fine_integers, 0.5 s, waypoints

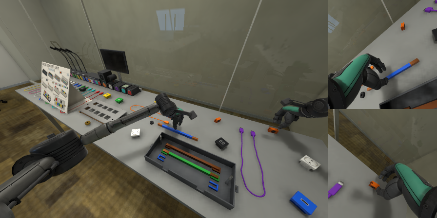R 615 -543 863, -1 -1 -100, 95 -30 -1, 27, tips 15 26 124, 24 68 125, 6 68 125, -10 40 66, -21 39 60. L 570 -16 858, 0 0 -100, -91 40 0, 21, tips 15 -29 124, 24 -65 125, 6 -65 125, -10 -40 66, -21 -40 59. Base. Head 5 29. Camera 161 8 1280, 79 8 -61, 9 -100 -2
61528,-54250,86318,25362,18537,-205,2674,1521,2608,12387,2410,6780,12542,602,6784,12488,-964,4014,6585,-2127,3910,5952,56990,-1618,85846,17128,-26312,-39,2125,1512,-2859,12434,2373,-6478,12519,642,-6490,12510,-972,-4025,6584,-2142,-3958,5917,0,0,0,953,4999

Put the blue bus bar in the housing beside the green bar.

61526,-54193,85865,25384,18468,-140,2655,1531,2587,12390,2404,6720,12456,601,6778,12491,-968,4076,6518,-2083,3916,5899,57087,-1597,84991,17144,-26318,10,2128,1533,-2918,12352,2352,-6433,12520,639,-6481,12512,-975,-3977,6611,-2069,-3860,5991,3,-1,0,953,4999
